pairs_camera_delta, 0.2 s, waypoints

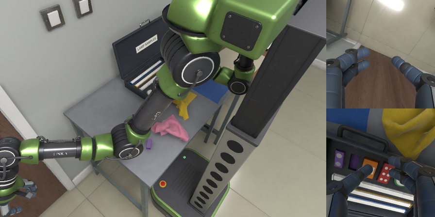R 79 -213 1272, -5 63 77, -23 74 -63, 26, tips 0 -22 145, 12 21 146, -12 21 146. L -476 317 733, -5 64 77, -32 72 -62, 37, tips 0 28 146, 12 -26 147, -12 -26 147. Base. Camera 1761, 5 -63 -77

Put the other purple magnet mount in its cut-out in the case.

R: position x=-34 y=+85 z=-73 rotation rx=+1.1 ry=-17.3 rz=-20.6 grip=+1 thumb thumb_x=+0 thumb_y=+0 thumb_z=+0 index index_x=+0 index_y=+0 index_z=+0 middle middle_x=+0 middle_y=+0 middle_z=+0 | L: position x=-1 y=+0 z=+0 rotation rx=+0.2 ry=+0.3 rz=+0.0 grip=+1 thumb thumb_x=+0 thumb_y=+1 thumb_z=+0 index index_x=+0 index_y=+1 index_z=+0 middle middle_x=+0 middle_y=+1 middle_z=+0 | base forward=+0 left=+0 turn_left=-0.1
